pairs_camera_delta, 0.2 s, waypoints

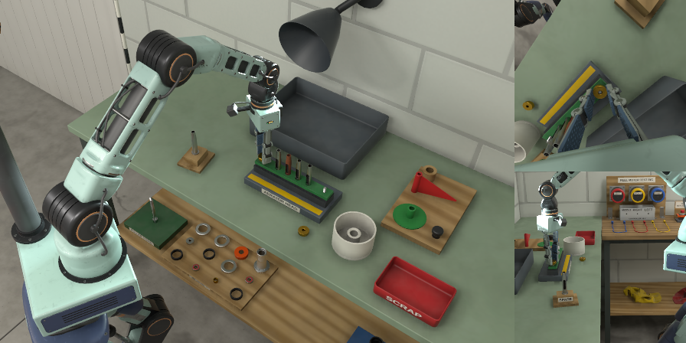R 18 -54 1633, 2 69 72, -38 -66 65, 28. Base. Camera 2025, -1 -70 -71

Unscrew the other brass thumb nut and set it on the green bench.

position x=-1 y=+0 z=+0 rotation rx=-0.7 ry=-21.0 rz=-20.7 grip=-6 | base forward=+0 left=+0 turn_left=+0.0
